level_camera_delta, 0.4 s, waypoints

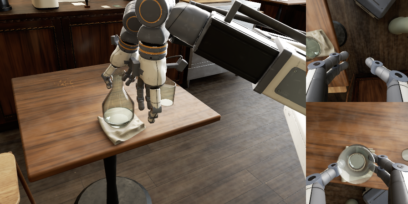R -100 361 745, -25 91 32, 77 -1 63, 47, tips 0 -33 145, 12 30 147, -12 31 147. L 2 326 521, -3 100 8, 28 8 -96, 34, tips 0 26 145, 12 -25 147, -12 -25 147. Camera 1269, 2 50 86, 100 -4 0

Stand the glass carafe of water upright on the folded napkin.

R503489497500500500554t500473500i500528500m500527500 L500500500500500500501t500501500i500500500m500499500
